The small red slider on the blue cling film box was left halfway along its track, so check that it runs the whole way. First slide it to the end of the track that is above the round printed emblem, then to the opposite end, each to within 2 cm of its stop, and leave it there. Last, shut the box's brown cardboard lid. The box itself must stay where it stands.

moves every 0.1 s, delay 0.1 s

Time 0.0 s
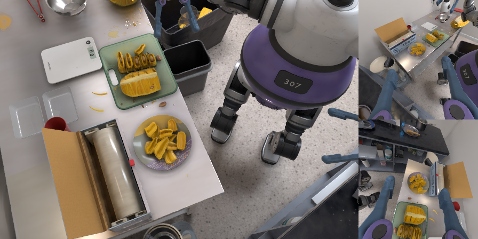C568 R502684391514563424406483469100e488714479 L589675312421554528523484596100e690701302

hold
R496504495499501499500
R489511488497503498500
R480519480495506498500
R474525474494509497500
R470529470493511496500
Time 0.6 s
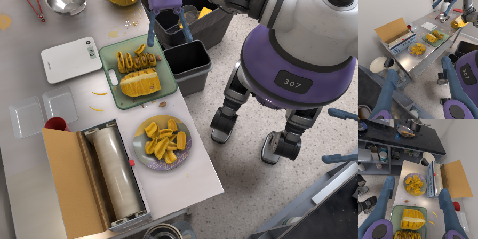C568 R494691383510557419404485478100e491719482 L589675312421554528523484596100e690701302

R469530468492512496500e511509508
R469529469491514496500e510506509
R470528470491515496500
R472526471492516496500
R475523473492517496488
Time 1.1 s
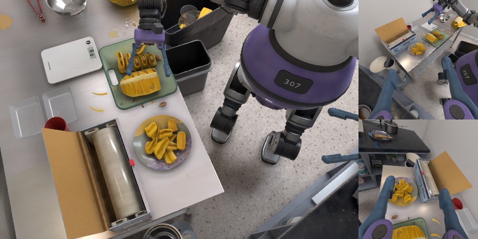C568 R479706367495546411400491501100e495721484 L589675312421554528523484596100e690701302

R479520476493517497500
R484517479494517497474
R488514480495518497500
R492511481496518497460
R495509481497518497500
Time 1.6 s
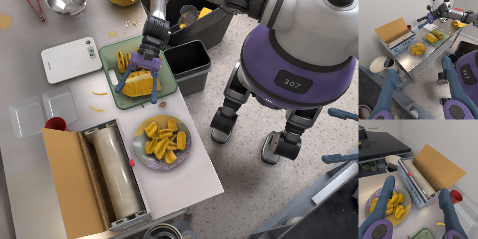C568 R469716355469538413406499533100e491721480 L589675312421554528523484596100e690701302

R497508481498518497460e477486472
R500506482499515497460e475476472
R501504486500512497485e478474474
R499504490501510498500e484482476
R499504490501509498495e489496476
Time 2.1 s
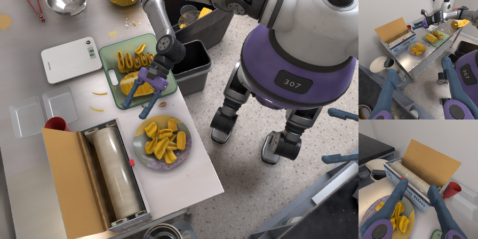C568 R469719346448538424419505558047e480713466 L589675312421554528523484596100e690701302

R500504489501509498500e496518471
R502505488502509498500e499528468
R504506486502508498500e496514467
R503505485502508498500e490491469
R502505484502509497500e489482467
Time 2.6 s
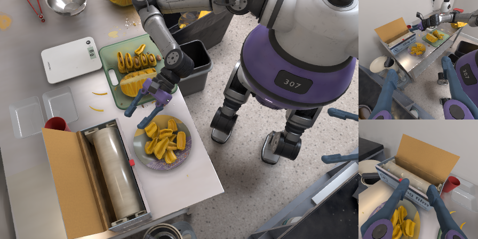C568 R469722338436543436431506572042e475716446 L589675312421554528523484596100e690701302

R501507482503511497500e493489460
R501509479504512496500e498497454
R501511473505513496500e503502447
R502513469505514496500e508504443
R503513469505513496500e511500445
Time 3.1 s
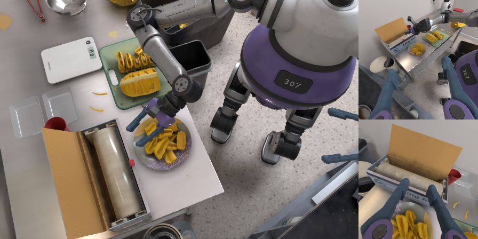C568 R470728325426551456451504587042e475715419 L589675312421554528523484596100e690701302

R502512473505512496500e510493454
R501508481504508497500e508492468
R500505488503505498500e505493481
R500504494e502494491
R499502497e499494498
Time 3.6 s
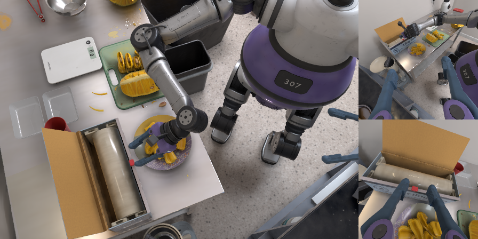C568 R470732316423557471464499593042e479711404 L589675312421554528523484596100e690701302

hold
hold
hold
R496506498e498496502
R492512497500500500496e497492502
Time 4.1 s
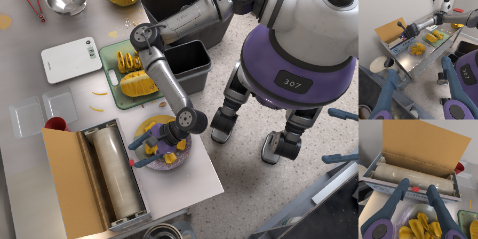C568 R470732315424557470464500593042e478710404 L589675312421554528523484596100e690701302

R490515496e497492502
R490517496500499500492e498495502
R492516497e499498502
R494513498
R496510499
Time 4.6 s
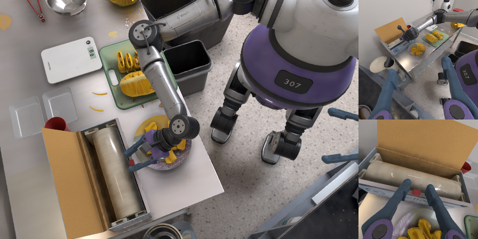C568 R464741313424557470463500593034e477707404 L589675312421554528523484596100e690701302

R498507499
hold
R500501500499500500497
R500500500499500500482
hold
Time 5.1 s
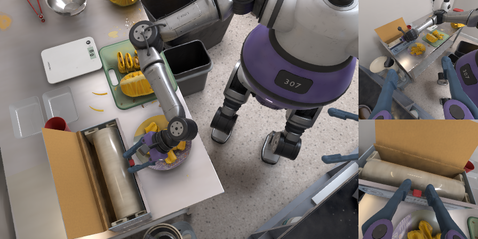C568 R464743313424557469463500593019e477708405 L589675312421554528523484596100e690701302

hold
hold
R501500499500500499496
R503500493
R506500486500500500500
R509500478e509495477
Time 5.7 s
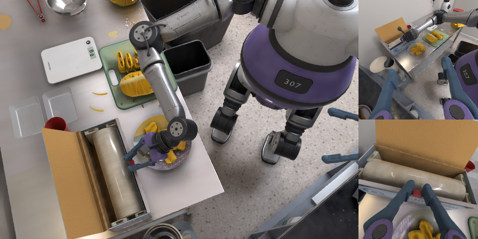C568 R464743312424558470463500593018e478708403 L589675312421554528523484596100e690701302

R512500472e511484470
R514500466e516485465
R515500463e520488464
R516500462e523489465
R515500463e525487466
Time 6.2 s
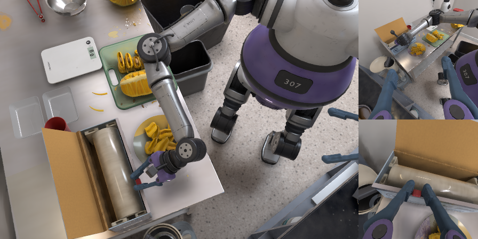C568 R471743294424557470464500593018e488702383 L589675312421554528523484596100e690701302

R514500467e525489470
R512500472
R509499479
R506499487
R503499494
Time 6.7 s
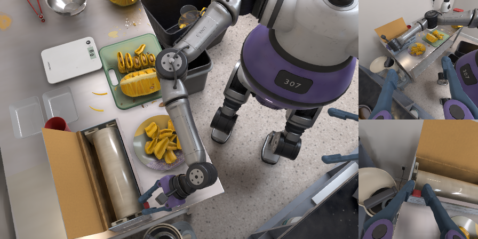C568 R477743279424557470464500593018e499699372 L589675312421554528523484596100e690701302

hold
R501499499
hold
hold
hold
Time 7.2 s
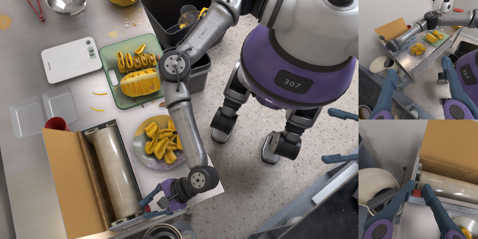C568 R478743277424557470463500593018e500699371 L589675312421554528523484596100e690701302

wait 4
R498498508
R494499517
R490499526
R487499533
R484499539
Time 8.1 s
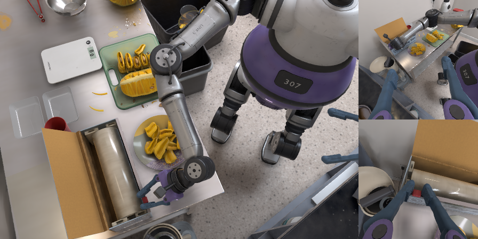C568 R474743288424557469463501593018e491699380 L589675312421554528523484596100e690701302

R482499543
R482499544
R482499544
R481499544
R481499545e482493541
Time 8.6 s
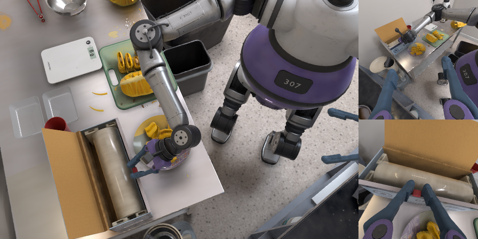C568 R465743312424557469462501593018e477698402 L589675312421554528523484596100e690701302

R481499545
R482499544
R482499544
R482499544
R484499539
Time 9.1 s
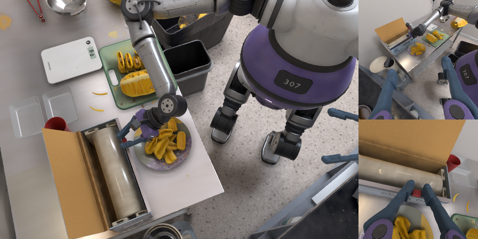C568 R455743336424557469462501593018e470695427 L589675312421554528523484596100e690701302

R487499532
R491499523
R494499516
R497499508
hold
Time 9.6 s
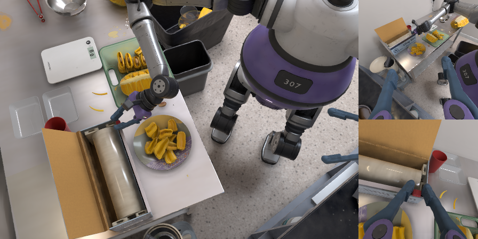C568 R450743347424557469463501593018e470694439 L589675312421554528523484596100e690701302

hold
R500499500500501500510
R500499500500500500509
hold
hold
R500499501501500500505
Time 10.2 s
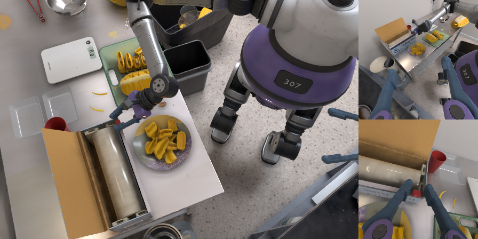C568 R450743347424557469463501593028e470694439 L589675312421554528523484596100e690701302

R499490500
R495478497500501499508
R485471492501501498500
R474469487501500497500
R467471482501500496500e499490490
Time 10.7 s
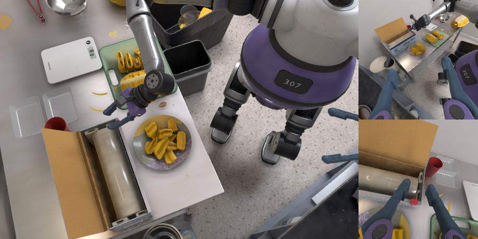C568 R444731344425560471463500593036e470692439 L589675312421554528523484596100e690701302

R463474479501500496503e499490484
R460476478501499497500e500491480 Le501500500
R458480477502499497500
R456482476501500497500
R456484476501500497500
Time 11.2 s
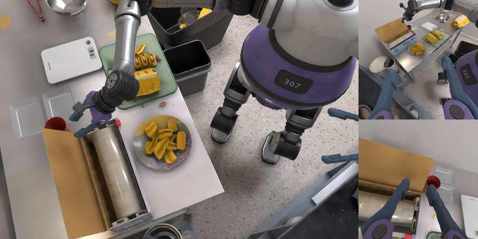C568 R421719332430566472463500593039e470687426 L589675312421554528523484596100e690701302

R457485478502500496500
R459485478502500496500
R463492480501500497500
R466501483500500498500
R472512487500500499500
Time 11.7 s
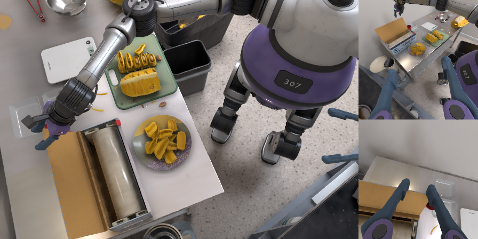C568 R402713322435572474464500593039e474684408 L589675312421554528523484596100e690701302

R482525492
R495526497
R510514504
R521498509
R525488511
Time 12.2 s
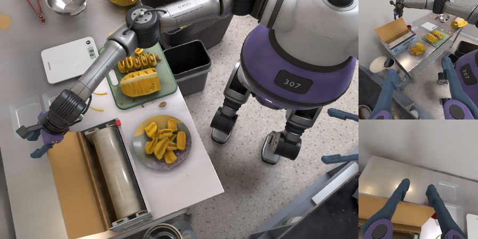C568 R400721320435572474463501593039e475687404 L589675312421554528523484596100e690701302

R527485511500500501500
R531485513500500502500
R538489515499500503500
R544495518498500505500
R546504519498500506500e495502532
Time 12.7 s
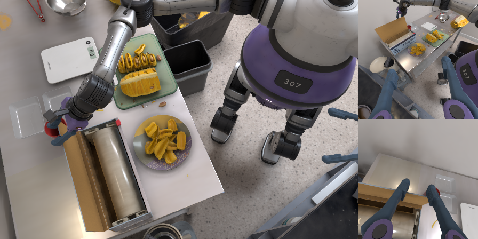C568 R419713328431567472463500593039e471686422 L590675312421554528523484596100e690701302

R545513518498500506500e497502527
R543521517498501505500
R540529516498501505500
R534532513498500504500
R528534511
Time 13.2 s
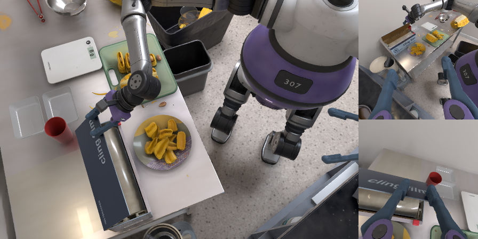C568 R442724337424557469463500593040e470689433 L589675312421554528523484596100e690701302

R522532508
R514528506
R508521504
R505515502
R503509501
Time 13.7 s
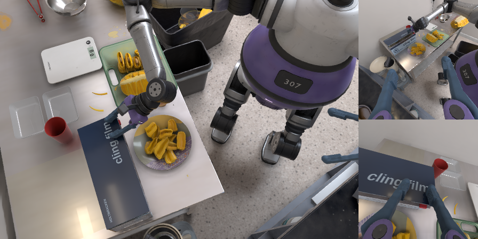C568 R449737340424557469463501593040e470693433 L589675312421554528523484596100e690701302

R502506501
R501504500
R501503500
R501502500
R501502500
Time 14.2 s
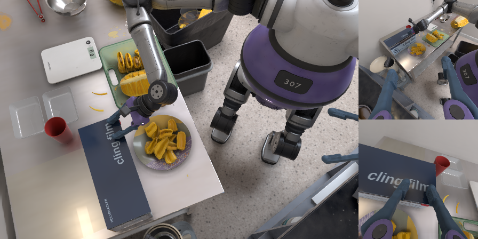C568 R450740340424557469463500593039e470694433 L589675312421554528523484596100e690701302

R501502500
R500502500
hold
R500501500
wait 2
R502489502500500500515
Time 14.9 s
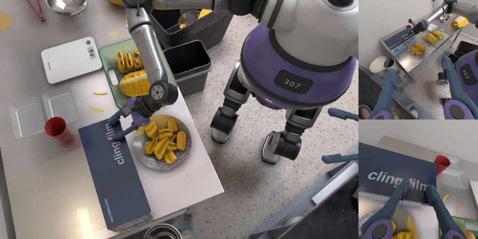C568 R450740340424557469463500593039e470694433 L589675312421554528523484596100e690701302

R506477505500500500538
R514467511
R521464517500501500540e499488510
R527468521500501500526
R529474523500500500516
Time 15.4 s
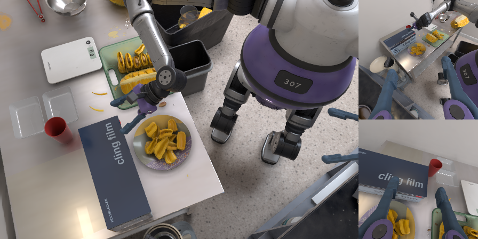C568 R459724347424557470463501593092e470689438 L589675312421554528523484596100e690701302

R525481520
R518486515
R510493508
hold
hold
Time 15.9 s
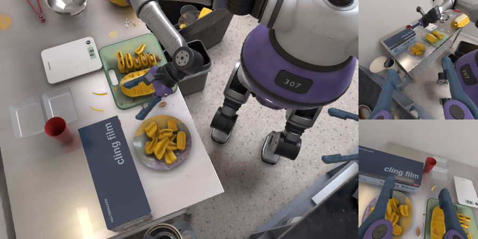C568 R467718354424557469463501593100e470688441 L589675312421554528523484596100e690701302

hold
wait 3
R500501499
hold
hold
hold
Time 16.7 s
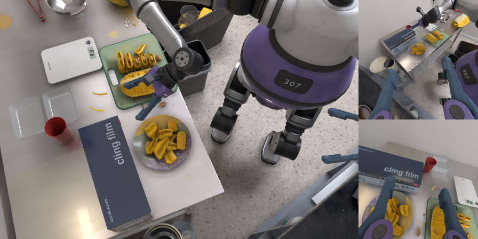C568 R467718354424557469463500593100e470688440 L589675312421554528523484596100e690701302

hold
hold
hold
hold
hold
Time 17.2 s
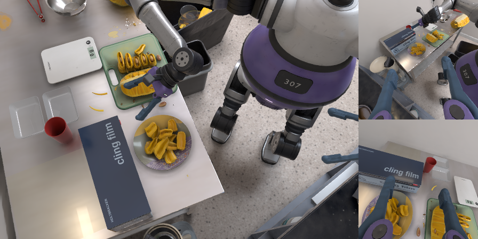C568 R467718354424557469463500593100e470688440 L589675312421554528523484596100e690701302

hold
hold
hold
hold
hold
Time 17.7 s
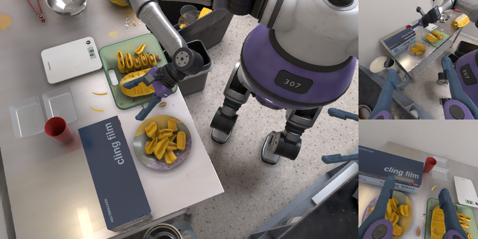C568 R467718354424557469463500593100e470688440 L589675312421554528523484596100e690701302

done
